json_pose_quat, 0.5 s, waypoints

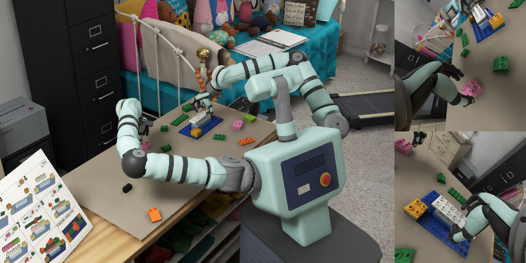R 593 45 75, -11 5 -99, 93 37 -8, 26, tips 13 13 91, 14 65 91, 5 37 55. L 589 322 60, 0 0 -100, -73 68 0, 50, tips 13 -8 105, 20 -71 106, 6 -71 105. Base. Camera -896 1015 1092, 72 -46 -53, -54 -84 -1
{"right": {"position": [0.593, 0.045, 0.075], "rotation": [0.057, -0.562, -0.825, 0.010], "gripper": 0.026, "thumb": [0.013, 0.013, 0.091], "index": [0.014, 0.065, 0.091], "middle": [0.005, 0.037, 0.055]}, "left": {"position": [0.589, 0.322, 0.060], "rotation": [0.000, -0.401, 0.916, -0.001], "gripper": 0.050, "thumb": [0.013, -0.008, 0.105], "index": [0.020, -0.071, 0.106], "middle": [0.006, -0.071, 0.105]}, "base": [0.000, 0.000, 0.000]}

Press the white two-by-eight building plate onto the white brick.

{"right": {"position": [0.569, 0.050, 0.070], "rotation": [0.000, -0.560, -0.828, 0.001], "gripper": 0.029, "thumb": [0.012, 0.012, 0.091], "index": [0.014, 0.067, 0.091], "middle": [0.005, 0.036, 0.062]}, "left": {"thumb": [0.013, -0.007, 0.104], "index": [0.021, -0.070, 0.106]}}
